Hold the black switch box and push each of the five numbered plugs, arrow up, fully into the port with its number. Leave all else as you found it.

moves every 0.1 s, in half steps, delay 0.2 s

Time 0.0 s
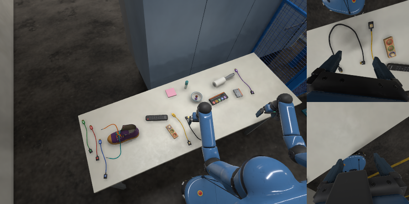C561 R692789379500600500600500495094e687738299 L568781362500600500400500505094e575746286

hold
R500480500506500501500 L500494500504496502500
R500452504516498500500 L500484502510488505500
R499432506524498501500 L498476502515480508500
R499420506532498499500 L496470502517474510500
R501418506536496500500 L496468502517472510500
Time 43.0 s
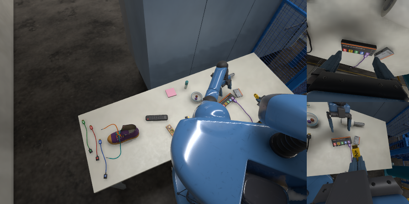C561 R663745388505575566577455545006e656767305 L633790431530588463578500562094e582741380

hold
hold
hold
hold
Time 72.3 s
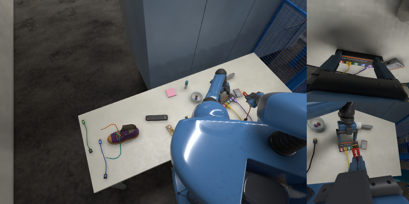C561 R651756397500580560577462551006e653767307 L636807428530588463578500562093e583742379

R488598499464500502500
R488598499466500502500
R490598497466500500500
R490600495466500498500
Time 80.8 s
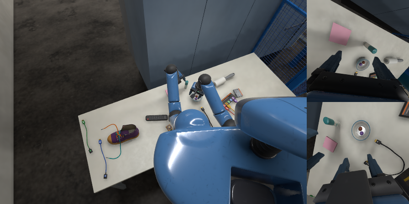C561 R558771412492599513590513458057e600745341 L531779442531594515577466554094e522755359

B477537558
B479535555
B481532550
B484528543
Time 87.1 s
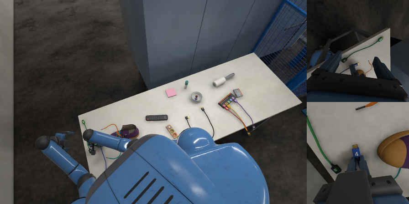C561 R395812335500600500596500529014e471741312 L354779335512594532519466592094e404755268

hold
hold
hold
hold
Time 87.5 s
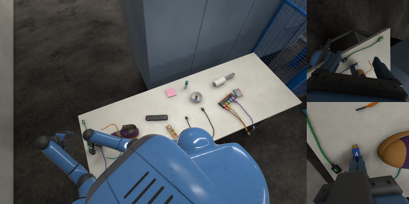C561 R395812336500600500596500529006e471740312 L354779335512594532519466592094e404755268

hold
R500472500502500502500
R500440500503500506500
R498416500505496511500
R498402500509490513500
R498394502513486513500
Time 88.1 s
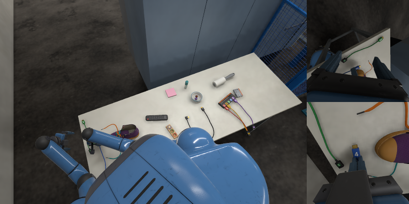C561 R395803336497600502595503530006e473743311 L354779335512594532519466592094e404755268

R496394504516482516500
R494394503518480518500
R494394503520480518500 L500496500
R494394503522480516500 L502484502507500507500
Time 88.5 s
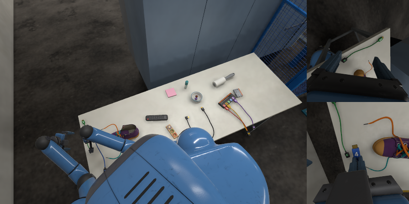C561 R394780336484598511590511541006e476747309 L354779335512594532519466592094e404755268

R496396504524480517500 L507468509515500512500
R497398506524480517500 L530460523517502508500
R499400508524482517500 L556460538516502504500
R503404512526482517500 L575474548510502497500
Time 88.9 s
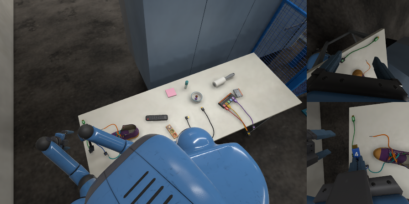C561 R393757337468592523581514557006e476748307 L356775336507592539521460589094e406756267

R508408517529482515500 L585492553505504488500
R518412524529484513500 L587498553501506486500
R529422533529486509500 L587498551500506484500
R547446549530486503500 L589498552498504482500
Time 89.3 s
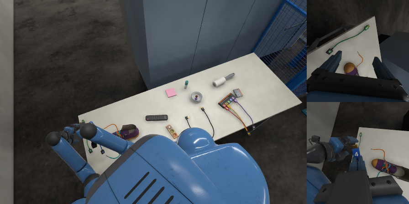C561 R394735340453581536570510570006e475747306 L373770347512588545522453586094e412758269

R564468563531484495500 L589498552496504481500
R575484568531484491500 L589498550494504483500
R581494569529486489500 L589500550492504483500
R584498565528486487500 L587500549490504483500
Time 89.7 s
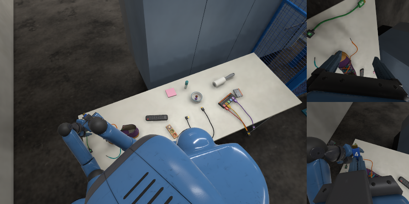C561 R406725352447571547561493579006e478749309 L392770359525587542518453586094e416757275

R586498559528486485500 L584498547488504483500
R589500556526486485500 L570498538485502486500
R591504550522486484500 L552498526487500491500
R594508544520488486500 L529498513492500495500
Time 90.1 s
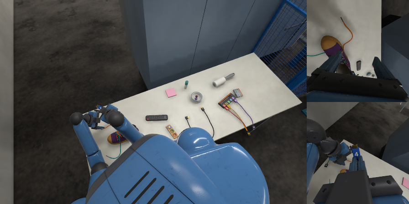C561 R427724367448564556548467581006e492756316 L413770370538587532515461591094e421752285

R597512538518488486500
R595516534514490485500
R593518532512490485500
R582518525507492489500
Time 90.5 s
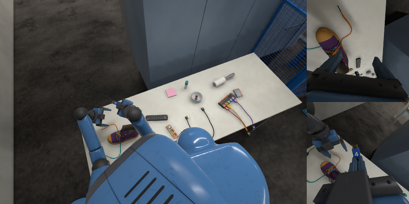C561 R446727375449562560537453580006e502761318 L417770372540587528514464592094e422751288

R564516519503494490500
R535510510
R510502503
hold
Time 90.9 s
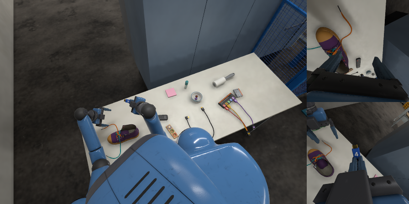C561 R462730381451564560528447580006e513765318 L417770372540587529514463592094e422751288

hold
hold
hold
hold
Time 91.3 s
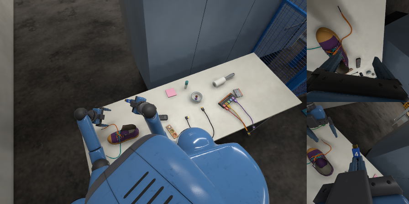C561 R462730381451564560528447580006e514765318 L416770372540587529514463592094e422751288

hold
hold
hold
hold
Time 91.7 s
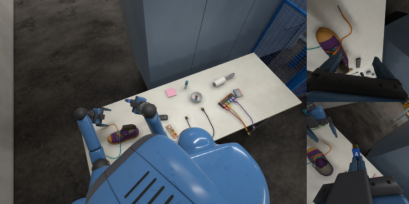C561 R463730381451564560528447580006e514765318 L416770372540587529514463592094e422751288

hold
hold
hold
hold
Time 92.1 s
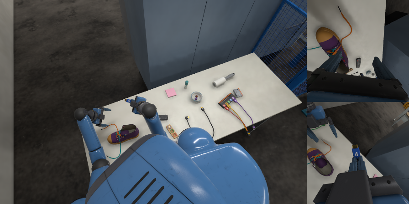C561 R463730381451564560528447580006e514765318 L416770372540587529514463592094e422751288

hold
hold
hold
hold
